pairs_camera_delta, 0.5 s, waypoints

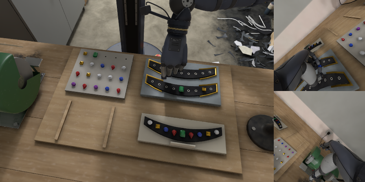R -325 -236 415, 0 50 87, 0 87 -50, 96, tips 15 -12 123, 21 106 124, 4 106 125, -13 107 122, -28 104 102. L 93 -61 635, -1 53 85, 17 -84 52, 2, tips 18 -34 106, 18 -58 108, 7 -44 66, -10 -42 59, -22 -41 54. Camera 585, 0 -50 -87

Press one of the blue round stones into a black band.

R: position x=+0 y=+0 z=+0 rotation rx=+0.0 ry=+0.0 rz=+0.1 | L: position x=+100 y=+45 z=-20 rotation rx=+0.5 ry=-0.1 rz=+0.0 grip=-2 thumb thumb_x=+1 thumb_y=-6 thumb_z=-3 index index_x=+1 index_y=+6 index_z=-3 middle middle_x=+0 middle_y=-1 middle_z=-3 ring ring_x=+0 ring_y=-1 ring_z=-3 little little_x=+0 little_y=-1 little_z=-2
